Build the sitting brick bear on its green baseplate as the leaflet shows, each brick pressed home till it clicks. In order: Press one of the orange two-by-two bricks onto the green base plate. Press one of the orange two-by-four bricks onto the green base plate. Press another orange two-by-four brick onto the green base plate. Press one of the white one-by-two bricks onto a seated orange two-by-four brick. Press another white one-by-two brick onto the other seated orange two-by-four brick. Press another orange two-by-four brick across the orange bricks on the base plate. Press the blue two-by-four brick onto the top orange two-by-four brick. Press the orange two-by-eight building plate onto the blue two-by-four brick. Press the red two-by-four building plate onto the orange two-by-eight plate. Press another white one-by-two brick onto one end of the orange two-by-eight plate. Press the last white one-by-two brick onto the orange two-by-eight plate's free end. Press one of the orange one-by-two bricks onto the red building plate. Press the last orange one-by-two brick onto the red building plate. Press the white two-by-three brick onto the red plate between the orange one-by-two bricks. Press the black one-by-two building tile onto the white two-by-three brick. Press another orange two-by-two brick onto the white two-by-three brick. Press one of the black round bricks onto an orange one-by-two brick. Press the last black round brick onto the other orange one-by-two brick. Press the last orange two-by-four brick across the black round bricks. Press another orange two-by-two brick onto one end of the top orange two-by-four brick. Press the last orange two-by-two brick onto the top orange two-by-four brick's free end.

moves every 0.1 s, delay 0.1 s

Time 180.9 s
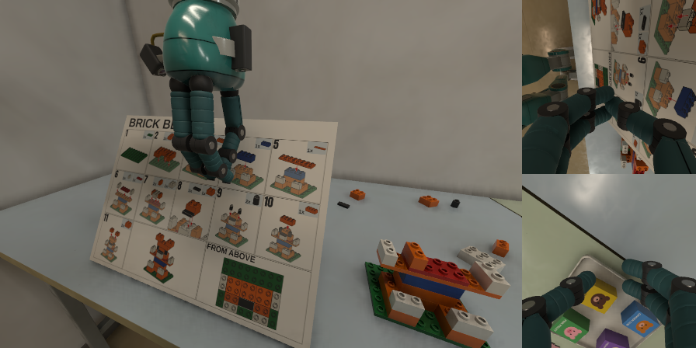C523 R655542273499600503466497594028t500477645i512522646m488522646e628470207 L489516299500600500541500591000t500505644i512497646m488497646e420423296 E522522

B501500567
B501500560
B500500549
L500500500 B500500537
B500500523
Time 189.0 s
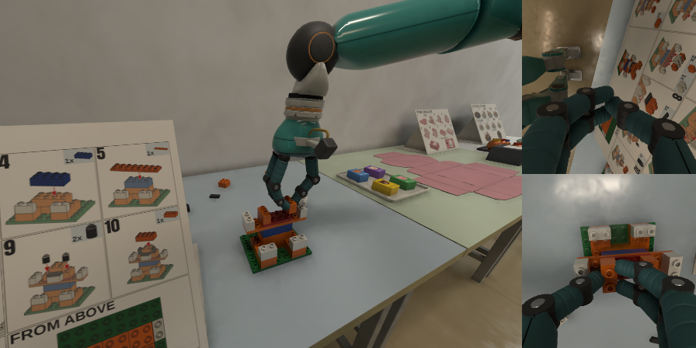C523 R514541324492600499406493465009t500487644i512513646m488513646e591467323 L432515253500600500442500581000t500505645i512497646m488496646e401423195 E462523

R497505504
R498506503499500500500t500529483i500474486m500474486
R500506501
hold
R500501500
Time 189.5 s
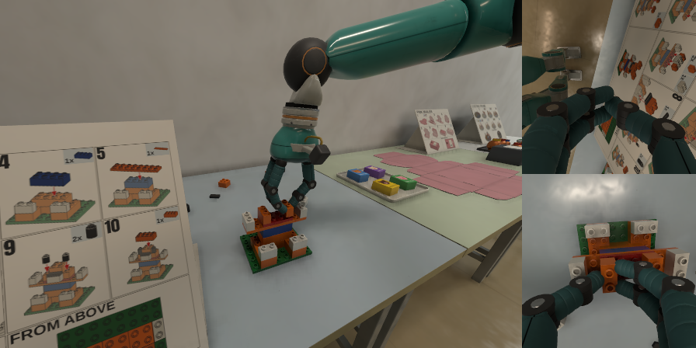C523 R513544326492600496406491466009t500487644i512513646m488513646e591469324 L432515253500600500442500581000t500505645i512497646m488496646e401423195 E462523

hold
hold
R500503500
R500505500
R500506500
R500506500
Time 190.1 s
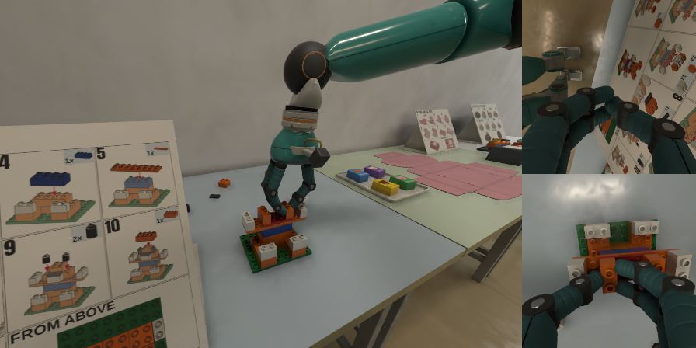C523 R513545326491600497406491466009t500487644i512513646m488513646e591469324 L432516253500600500442500581000t500505645i512497646m488496646e401423195 E462523

hold
hold
R500503500
R500501500t500522489i500480491m500480491
R500500500t500508497i500493498m500493498
Rt500499500i500501500m500501500
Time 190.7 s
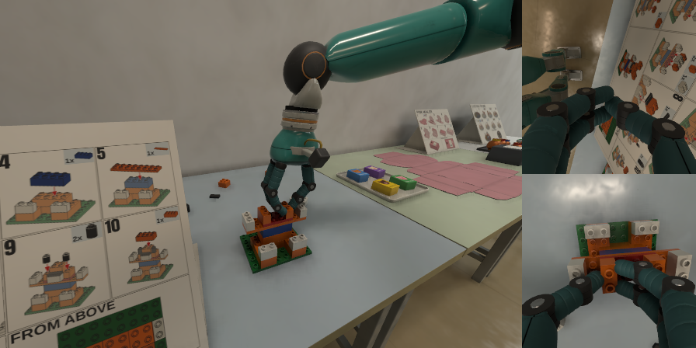C523 R513545326492600497406491466009t500487644i512513646m488513646e591469324 L432516253500600499442501581000t500505645i512497646m488496646e401423195 E462523

Rt500498500i500502500m500502500
hold
hold
R500499501
R501486503500501500500
R504475508500504500500
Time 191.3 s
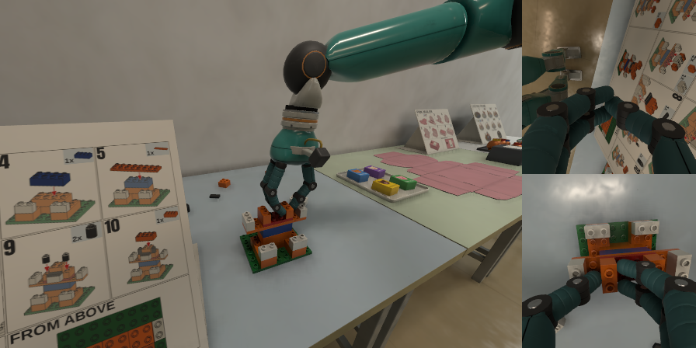C523 R513544326492600496406491466014t500484644i512516646m488516646e591468324 L432515253500600500442500581000t500505645i512497646m488496646e401423195 E462523

R510483524501512499500i500501500m500501500
R516499539500520498500t500495501i500505500m500505500
R519508546500526498500t500486501i500513500m500513500
R520511548500530498500t500478501i500521500m500520500
R520512547500531498500t500482500i500518500m500518500
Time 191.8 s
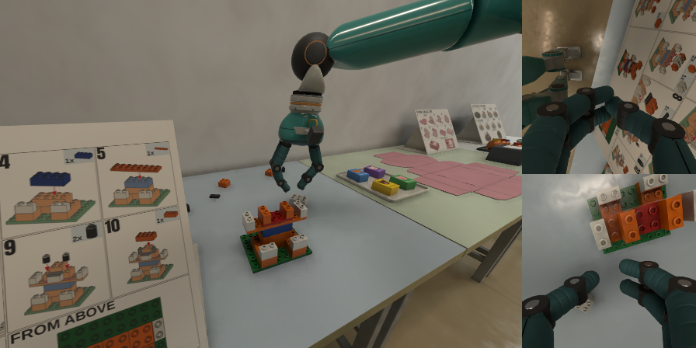C523 R521540343493600499400493499031t500475645i512524647m488524646e594466322 L432515253500600500442500581000t500505645i512497646m488496646e401423195 E462523

R519513545500531498500e495503502
R516519538501527498500
R512524530501521498500
R508527517500513498500t500499500
R503523507500506499500
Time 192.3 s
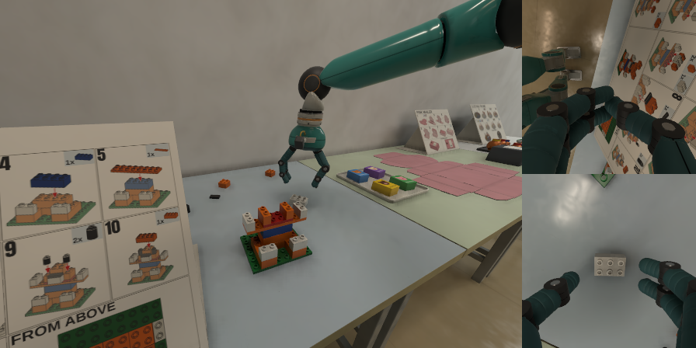C523 R530550364497600501411497546060t500461645i512538646m488538646e591471324 L432516253500600500442500581000t500505645i512497646m488496646e401423195 E462523

R501513502501502500500
R500505500
hold
hold
R498510501
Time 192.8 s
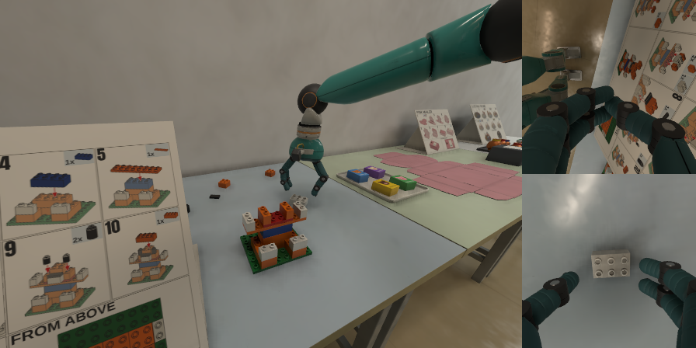C523 R530555365497600501413497549061t500461645i512538646m488538646e590473324 L432516253500600500442500581000t500505645i512497646m488496646e401423195 E462523

R497520502
R498522502
R499516501
R501509500
hold
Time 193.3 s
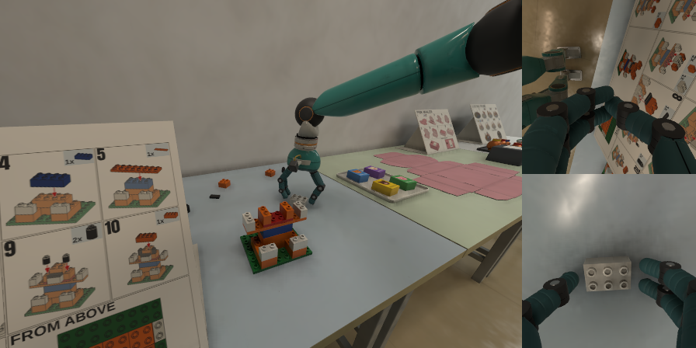C523 R529564365497600501413497549061t500461645i512538646m488538646e587478324 L432516253500600500442500581000t500505645i512497646m488496646e401423195 E462523

hold
Rt500504500i500496500m500496500
Rt500512500i500488500m500488500
Rt500512500i500488500m500488500
Rt500511500i500489500m500489500
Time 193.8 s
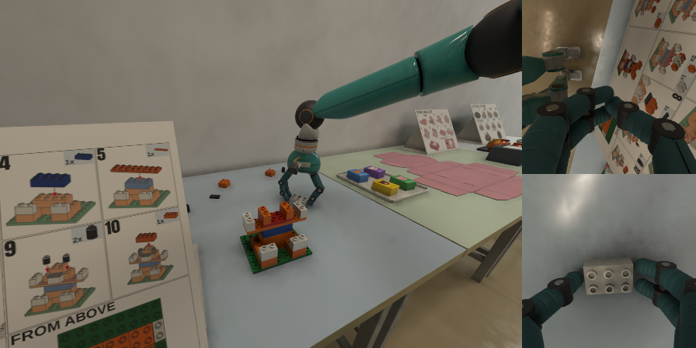C523 R529564365497600502413497549045t500469646i512530647m488530647e588478324 L432516253500600500442500581000t500505645i512497646m488496646e401423195 E462523

Rt500509498i500494499m500494499
Rt500522492i500485495m500485495
Rt500534485i500475491m500475491
Rt500533485i500474491m500474491
Rt500534485i500471490m500471490
hold
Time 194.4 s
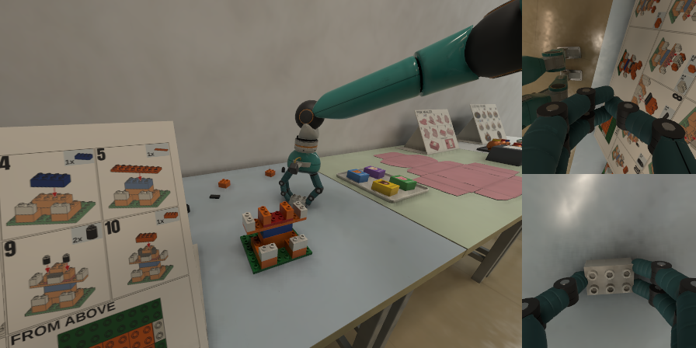C523 R529564365497600502413497549041t500472645i512530646m488529646e587478324 L432516253500600500442500581000t500505645i512497646m488496646e401423195 E462523

hold
R498485499500498500500
R495471497500493500500
R488467492500482501500
R482473486500472500500
R480478485500467500500
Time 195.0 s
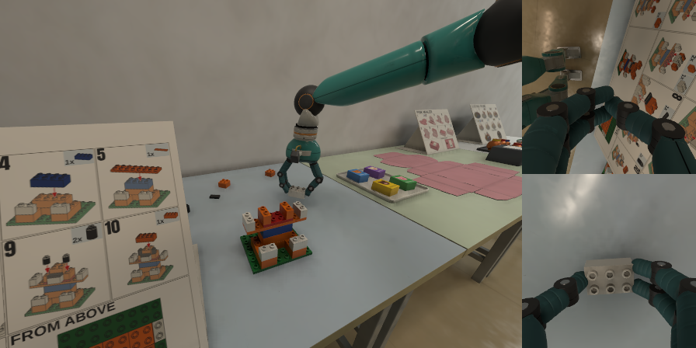C523 R526553363496600501405496531041t500472645i512530646m488529646e588473325 L432516253500600500442500581000t500505645i512497646m488496646e401423195 E462523

R481482486500466500500e492492503
R482484487499466500500e492493503
R484484487499466500500e492495503
R485486487499466500500
R486486487500466501500
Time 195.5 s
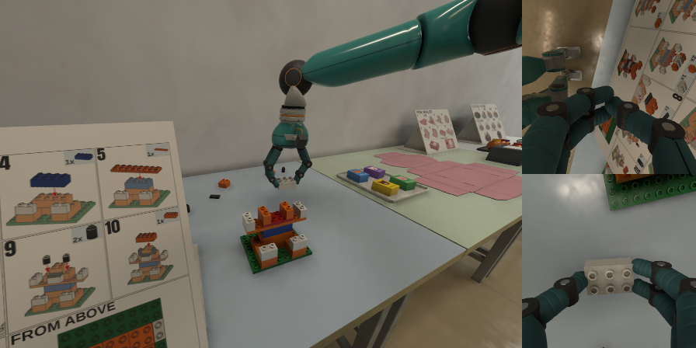C523 R516543355497600498405496468041t500472645i512530646m488529646e584470326 L432516253500600499442501581000t500505645i512497646m488496646e401423195 E462523

R487488484500466501500
R489489483500466500500
R491491482499466500500
R491492480499466500500
R493494478500466500500e497495501
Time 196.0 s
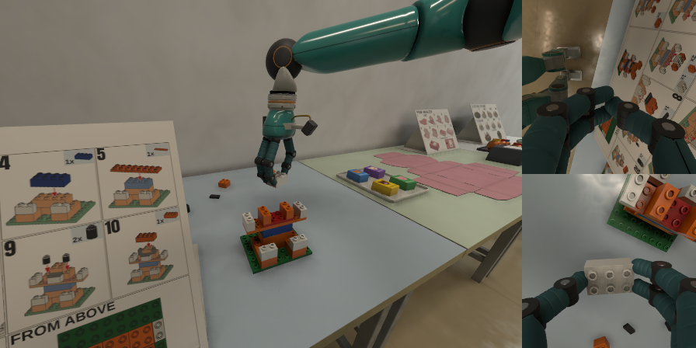C523 R510537346498600496444496417041t500472645i512530646m488529646e581469327 L432516253500600500442500581000t500505645i512497646m488496646e401423195 E462523

R495495476500466500500
R498497474499466500500
R499498472499466501500
R501500469499467501500
R501502468500469500500
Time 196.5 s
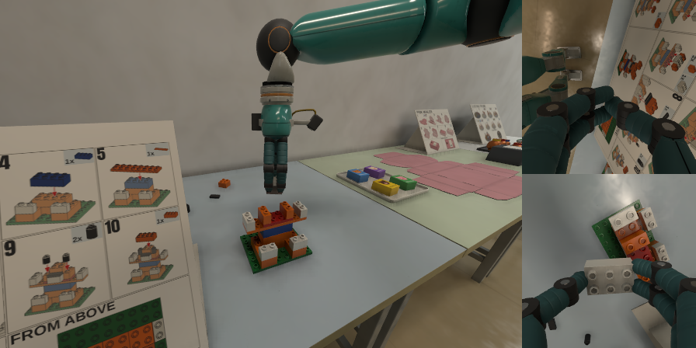C523 R508535333500600496499496400041t500472645i512530646m488529646e581468327 L432516253500600500442500581000t500505645i512497646m488496646e401423195 E462523

R501508474500477500500
R501514483499486500500
R501511492499494500500 Lt500499499
R500504498500498500500
Lm500502500
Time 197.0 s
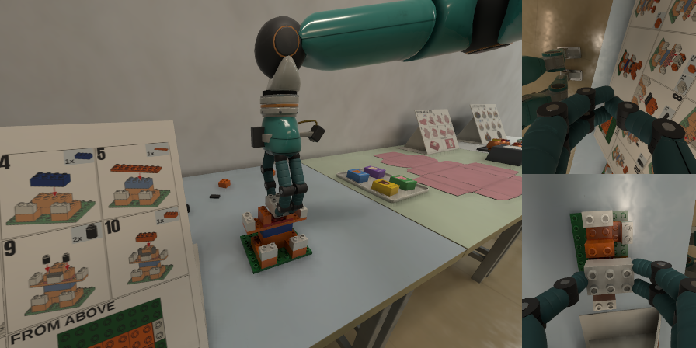C523 R508540322501600496535496407041t500472645i512530646m488529646e581470327 L432516253500600500442500581000t500504644i512497646m488496646e401423195 E462523

hold
hold
R500500501501501500500
R500501501
R501504500501500500500
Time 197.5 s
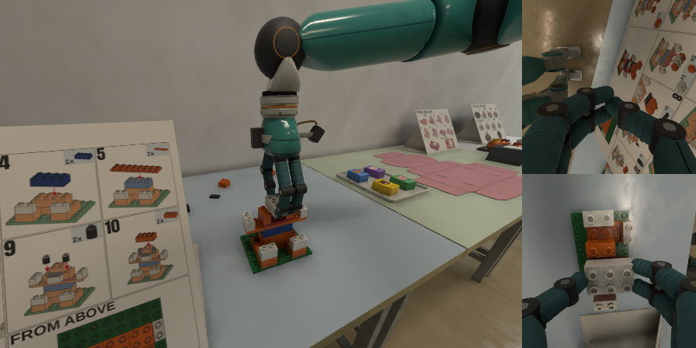C523 R508540322501600497535497406041t500472645i512530646m488529646e581470327 L432516253500600500442500581000t500505644i512497646m488497646e401423195 E462523

R501506500
R500504500
hold
hold
R500504500
R500508500
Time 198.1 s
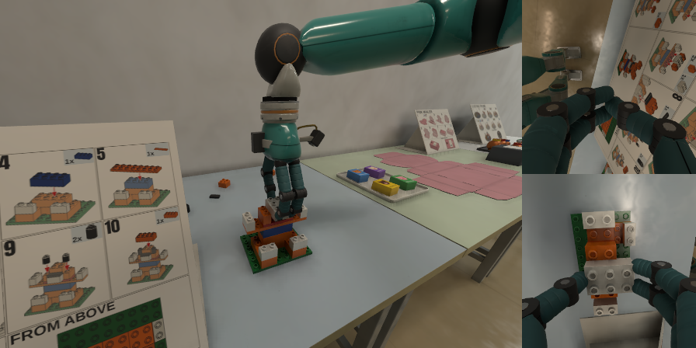C523 R508541322501600497535497406041t500472645i512530646m488529646e581471327 L432516253500600500442500581000t500505644i512497646m488497646e401423195 E462523

R500508500
R500506500
hold
hold
hold
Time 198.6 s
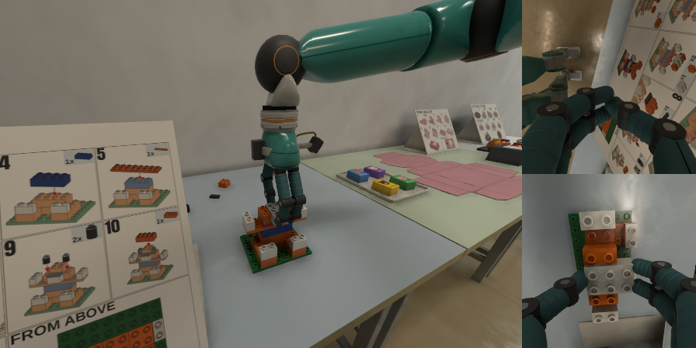C523 R508544322501600497535497406041t500472645i512530646m488529646e581472327 L432516253500600500442500581000t500505644i512497646m488497646e401423195 E462523

R500504500
R500507500
R500509500
R500509500
hold
hold
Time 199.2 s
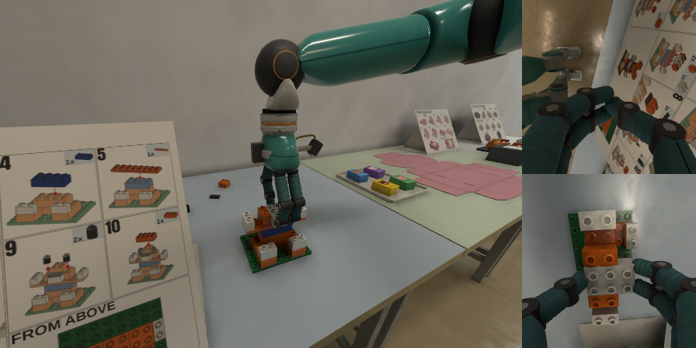C523 R508546322501600498535498406041t500472645i512530646m488530646e580473327 L432516253500600500442500581000t500505644i512497646m488497646e401423195 E462523

R500505500
R500501499t500526490i500478494m500478494
R500501499t500509498i500492499m500492499
Rt500499500i500501500m500501500
R500501500t500498500i500502500m500502500 Li500502499
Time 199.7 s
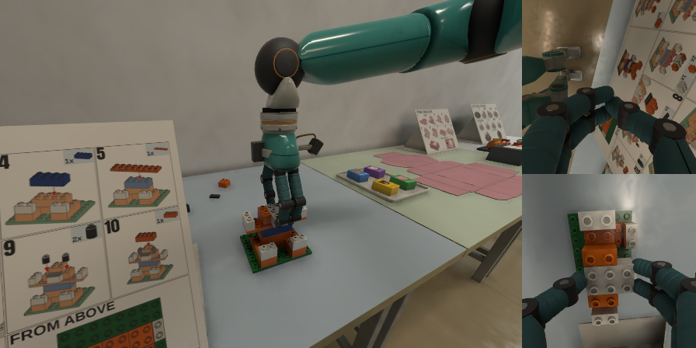C523 R508545322501600497535497406044t500470645i512531647m488531647e580473327 L432516253500600500442500581000t500505644i512497646m488497646e401423195 E462523

Rt500498500i500503500m500503500
Rt500497500i500504500m500504500
Rt500494500i500505500m500505500
Ri500503500m500503500
Rt500496501
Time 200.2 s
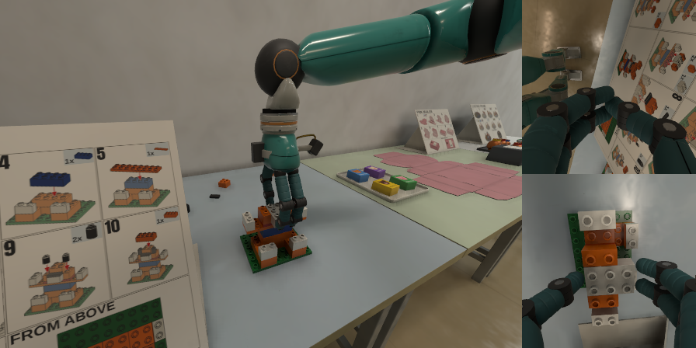C523 R508545322501600497535497406055t500464645i512536647m488536647e580473327 L432516253500600500442500581000t500505644i512497646m488497646e401423195 E462523

hold
R500499500
R500490500
R500481500t500503500i500498500m500498500e501487500
R500475500t500506499i500496499m500496499
R500475500t500503500i500498500m500498500
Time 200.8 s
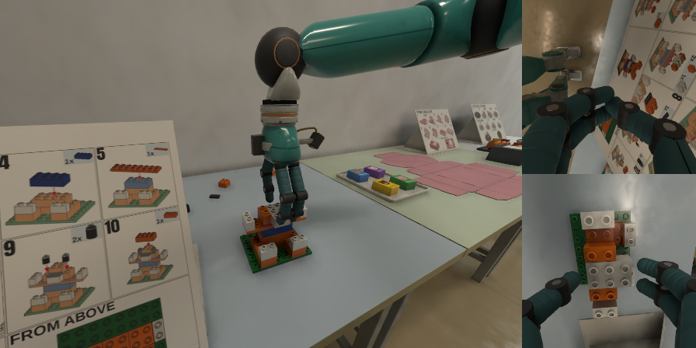C523 R508541322501600498535497406056t500463646i512536647m488536647e581470327 L432516253500600500442500581000t500505644i512497646m488497646e401423195 E462523

R500484500t500507499i500495500m500495500
Rt500499500i500500501m500500501
Ri500501500m500501500
Rt500504500i500496500m500496500
Rt500504500i500495500m500495500
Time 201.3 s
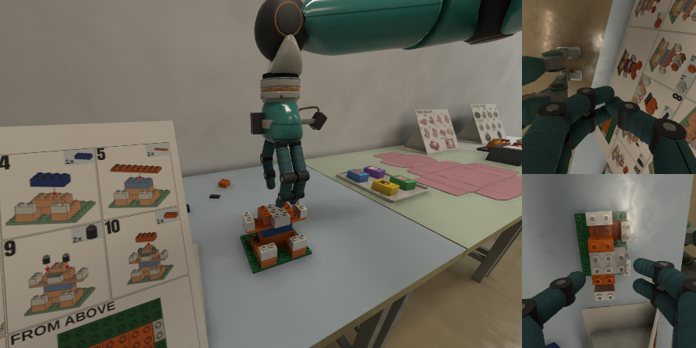C523 R508534322501600497535497406049t500466645i512533647m488533647e581467327 L432516253500600500442500581000t500505644i512497646m488497646e401423195 E462523

Rt500505500i500495500m500495500
Rt500504500i500495500m500495500
Rt500504500i500495500m500495500
Ri500498500m500498500
Rt500512497i500491498m500491498
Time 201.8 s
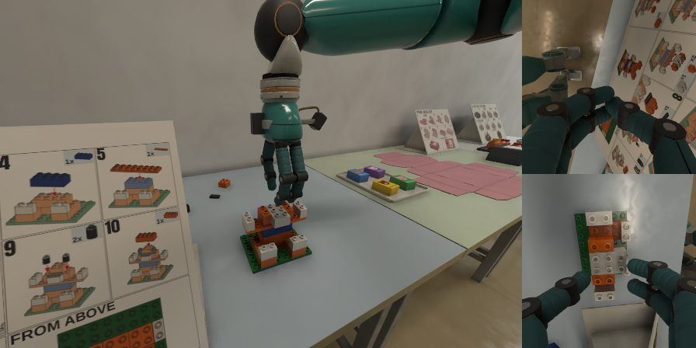C523 R508534322501600497535497406034t500474645i512525647m488525647e581467327 L432516253500600500442500581000t500505644i512497646m488497646e401423195 E462523

Rt500503499i500497499m500497499 Li500501500
Rt500509497i500491498m500492498
Rt500495502i500503501m500503501
Rt500495502
hold
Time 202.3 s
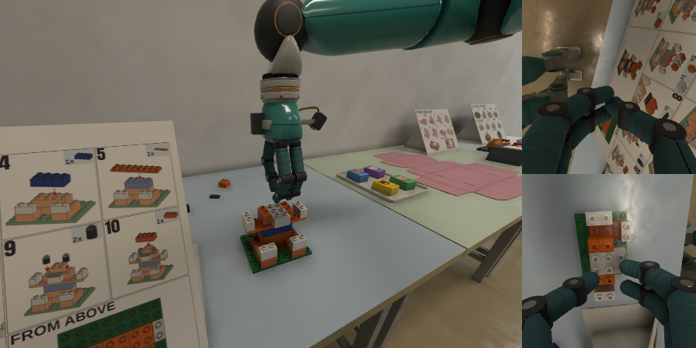C523 R508534322501600497535497406023t500480644i512520646m488520646e581467327 L432516253500600500442500581000t500505644i512497646m488497646e401423195 E462523

hold
hold
Rt500492503i500507503m500507503
Rt500477505i500524504m500524504
Rt500463503i500535502m500540502 Li500502499
Rt500459497i500541497m500540497
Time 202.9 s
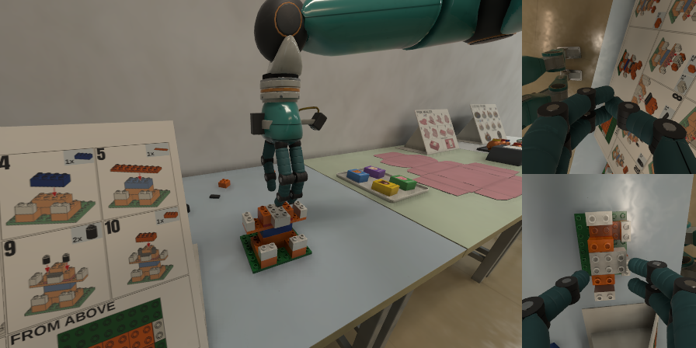C523 R508534322501600497535497406048t500467649i512532650m488532649e581467327 L432516253500600500442500581000t500505644i512497646m488497646e401423195 E462523

Rt500473496i500529496m500528496
Rt500485496i500517497
Ri500506498
Rm500502499
hold
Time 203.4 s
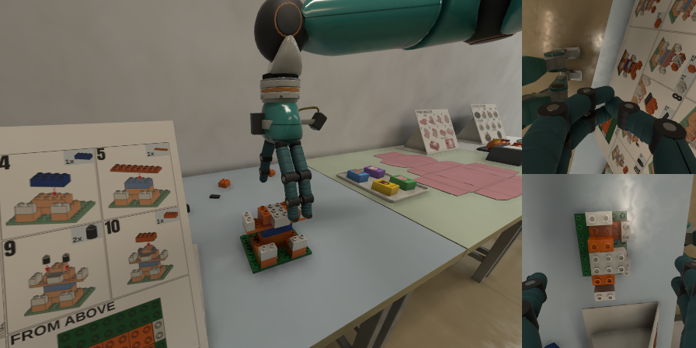C523 R508534322501600497535497406126t500426646i512573647m488573647e581467327 L432516253500600500442500581000t500505644i512497646m488497646e401423195 E462523

B500497502
B501493505
B501488508
B502482512
B502477515
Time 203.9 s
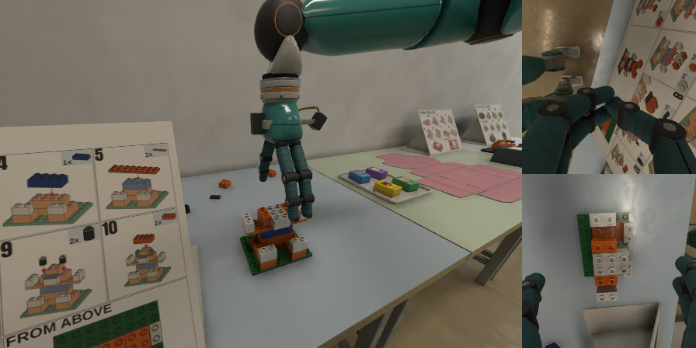C523 R508534322501600497535497406126t500425646i512574646m488574646e582467328 L432516253500600500442500581000t500505644i512497646m488497646e402423195 E462523

B502474518
B503471520
B504468522
B504465524
B504464525
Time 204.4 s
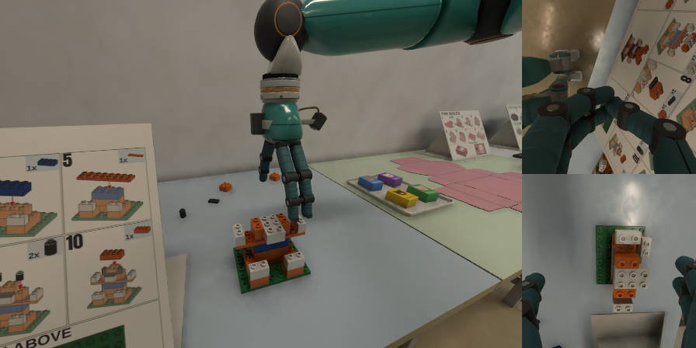C523 R508534322501600498535497406126t500425646i512574646m488574646e581467327 L432516253500600500442500581000t500505644i512497646m488497646e401423195 E462523

B504463525
B503464525
B503465525
R500500500 B504466524
B504468522
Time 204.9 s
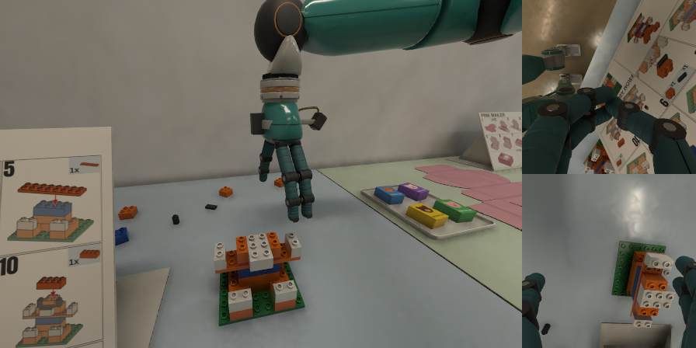C523 R508534322501600497535497406126t500425646i512574646m488574646e581467329 L432516253500600500442500581000t500505644i512497646m488497646e402423195 E462523

B503472519
B502475517
B502479515
B502484512
B501489508
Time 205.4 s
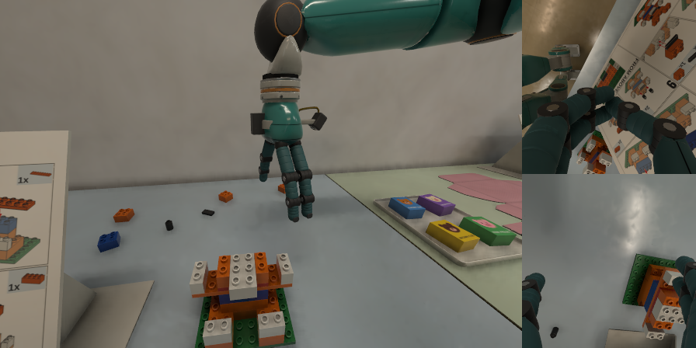C523 R508534322501600497535497406126t500425646i512574646m488574646e581467327 L432516253500600500442500581000t500505644i512497646m488497646e401423195 E462523

B500494504
hold
hold
hold
hold
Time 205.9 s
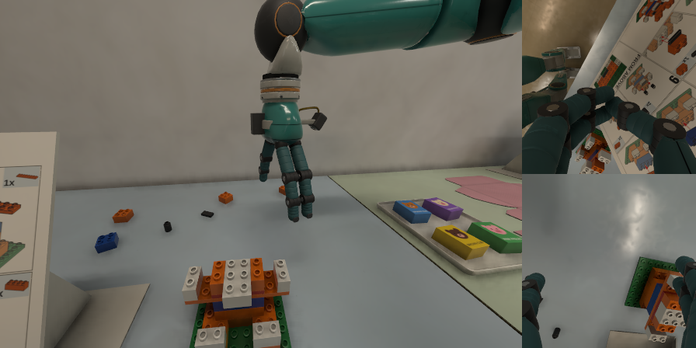C523 R508534322501600497535497406126t500425646i512574646m488574646e581467327 L432516253500600500442500581000t500505644i512497646m488497646e401423195 E462523

hold
hold
hold
R493505507500504500500t500503500i500498500m500497500
R485511515500508500500t500506502i500495502m500495502
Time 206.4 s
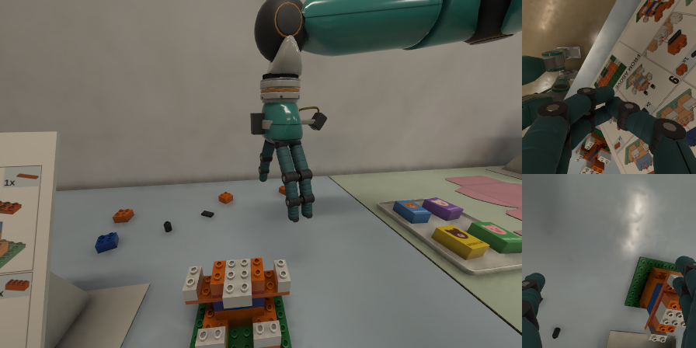C523 R508534322501600497535497406126t500425646i512574646m488574646e581467327 L432516253500600500442500581000t500505644i512497646m488497646e401423195 E462523

R475515520499512499500t500503500i500496500m500497500
R467517522500515500500t500504501i500496501m500496501
R462518523500518500500t500516504i500488503m500487503
R461518523500521500500t500502499i500497499m500497499
R461517523501522500500t500499497
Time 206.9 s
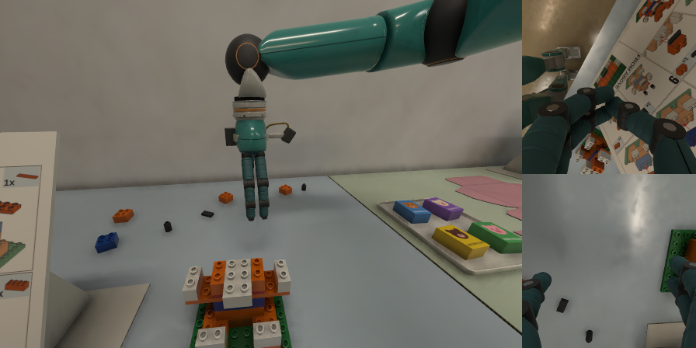C523 R492543334501600495507495400109t500438649i512564649m488563649e563477329 L432516253500600500442500581000t500505644i512497646m488497646e401423195 E462523

R461517523501521501500t500496497i500501498m500502498
R461518523501520501500t500501499i500497499m500498499
R462518522501519501500t500504500i500496500m500496500e458510493
R465516520501516501500t500505500i500495500m500496500
R471515517501511501500t500504500i500495500m500496500
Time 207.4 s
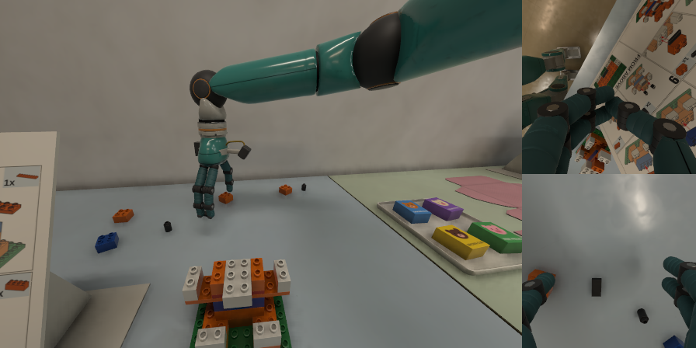C523 R471553346499600495470495405107t500437646i512561647m488562647e540483326 L432516253500600500442500581000t500505644i512497646m488497646e401423195 E462523

R481517512501507501500i500495500m500496500
R490517507501504500500t500506500i500492500m500492500
R496511503t500509500i500488500m500489500
Rt500509500i500488499m500489500
Rt500508500i500488493m500488496
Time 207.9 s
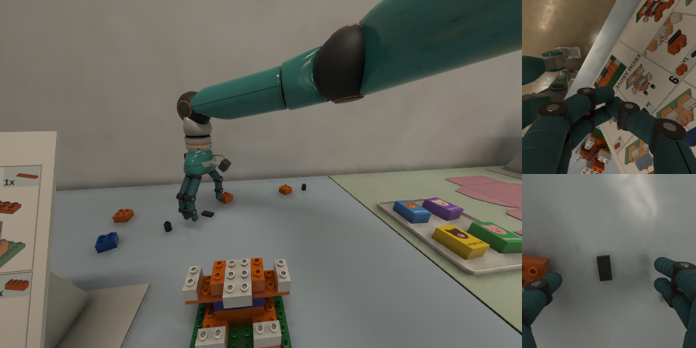C523 R464560350499600495461495408086t500446646i512549647m488551647e531487323 L432516253500600500442500581000t500505644i512497646m488497646e401423195 E462523

Rt500506500i500488487m500488491
Rt500506498i500488486m500487485
Rt500507494i500489491m500489488
Rt500509491i500490496m500490493
Rt500510488i500491499m500490498
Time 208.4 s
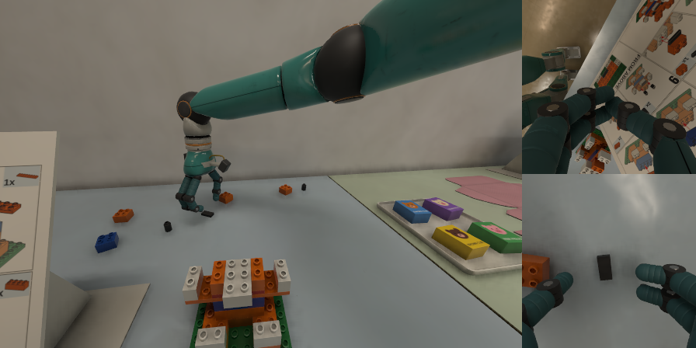C523 R464560350498600495461495408055t500458642i512529631m488531632e532487323 L432516253500600500442500581000t500505644i512497646m488497646e401423195 E462523

Rt500511489m500494499
Rt500509493m500495500
Rt500507497m500497500
Rt500505500i500499500
Rt500505500
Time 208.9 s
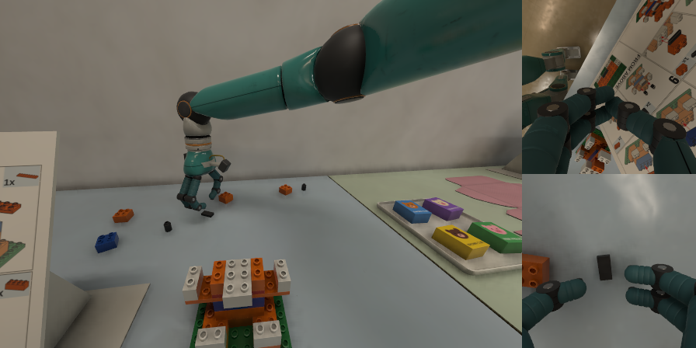C523 R464560350498600495461495408032t500472629i512521631m488522631e532487323 L432516253500600500442500581000t500505644i512497646m488497646e401423195 E462523

Rt500507499i500498499m500498499
Rt500508497i500496498m500496498
Rt500500499i500499500m500499500
Rt500498501i500501501m500501501 Li500501499
Rt500498502i500502501
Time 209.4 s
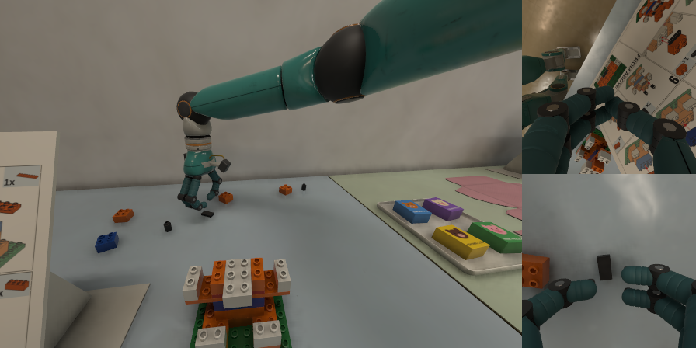C523 R464560350498600495461495408023t500479628i512519630m488519630e532487323 L432516253500600500442500581000t500505644i512497646m488497646e401423195 E462523

R500502500
R500511501500497501500 Li500501500
R501520502500495501500
R501520502500496500500
R499516500
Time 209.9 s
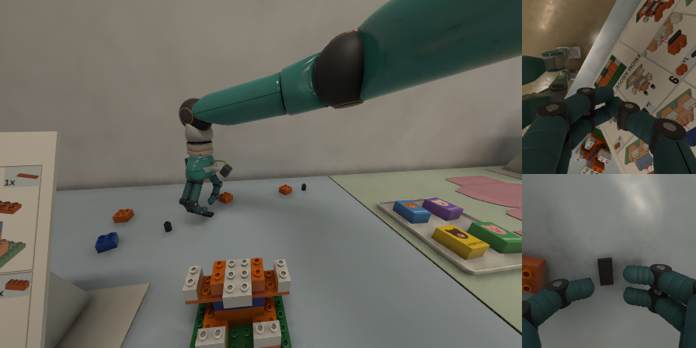C523 R464566350498600495465495406025t500478630i512521631m488520631e530491321 L432516253500600500442500581000t500505644i512497646m488497646e401423195 E462523

R499509500500500500500
hold
hold
Rt500505500i500496500m500496500
Rt500506500i500495500m500495500
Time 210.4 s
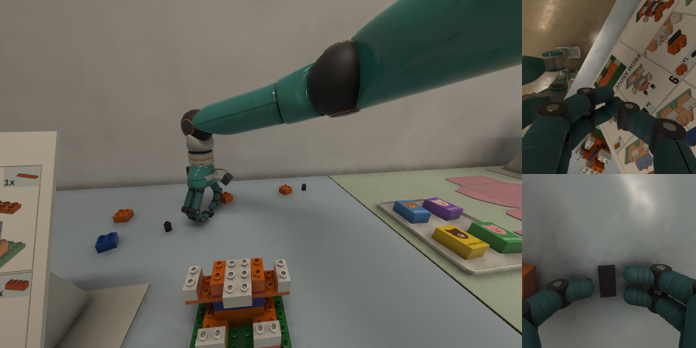C523 R464569351498600495466495406025t500478630i512520631m488520631e529492320 L432516253500600500442500581000t500505644i512497646m488497646e401423195 E462523

Ri500495500m500495500
Rt500503500i500495500m500495500
Rt500502500i500495500m500495500
Rt500503500i500495500m500495500
Rt500504500i500495500m500495500
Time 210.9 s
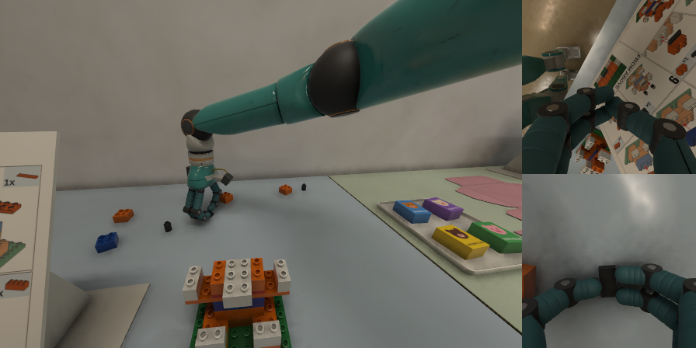C523 R464569351498600495466495406010t500485630i512512631m488512631e529492320 L432516253500600500442500581000t500505644i512497646m488497646e401423195 E462523

Rt500499500i500499500m500499500
Rt500501498i500498498m500498498
Rt500502497m500497497 Li500502499
Rt500503498m500498498
Rt500505498i500497499m500496499
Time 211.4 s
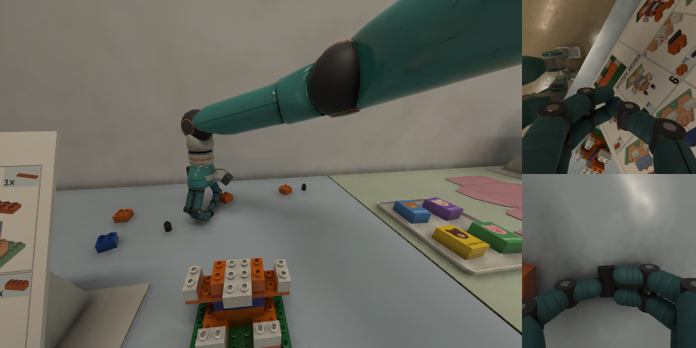C523 R464569351498600495466495406010t500485629i512512630m488512630e529492320 L432516253500600500442500581000t500505644i512497646m488497646e401423195 E462523

Ri500496499
Rm500495498
hold
hold
R500499500
R500498500
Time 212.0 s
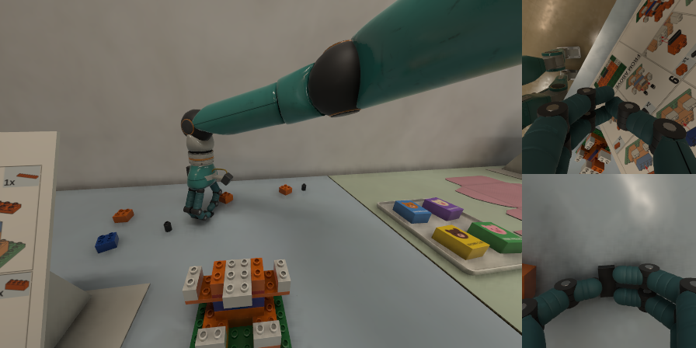C523 R464569351498600495466495406010t500485630i512512631m488511631e529492321 L432516253500600500442500581000t500505644i512497646m488497646e401423195 E462523

R500497500t500506497i500495498
R500496500
R500495500
R500492500
R501485500
